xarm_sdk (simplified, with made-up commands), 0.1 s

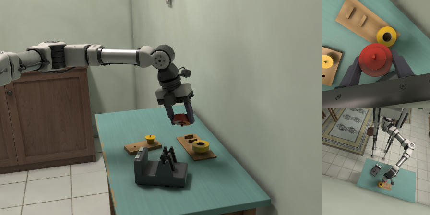R 821 130 124, 26 -5 -96, 70 -68 23, 57. Camera 433 -993 608, 25 90 -35, 96 -28 -3
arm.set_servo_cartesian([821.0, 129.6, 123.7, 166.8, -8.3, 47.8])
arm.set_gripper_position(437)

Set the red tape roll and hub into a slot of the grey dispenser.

arm.set_servo_cartesian([800.5, 102.0, 134.7, 165.0, 1.7, 48.4])
arm.set_gripper_position(361)
